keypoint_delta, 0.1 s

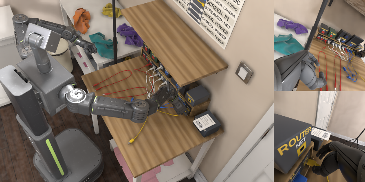R 349 1332 915, 39 87 29, 49 7 -87, 27, tips 13 19 104, 20 59 105, 5 59 105, -8 34 56, -18 33 50. L -234 1203 1247, 45 47 -76, -65 -41 -64, 10, tips 15 -23 91, 15 -55 91, 6 -37 63, -8 -34 55, -18 -33 50. Base. Camera 1395, 3 78 62, 100 -4 0

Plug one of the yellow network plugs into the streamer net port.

R501503501503500497499500505t500500500i500500500m500499499r500500500l501500500 L500500500497498497503502503t500501500i500499500m500500499r500500500l500500500 B500500500
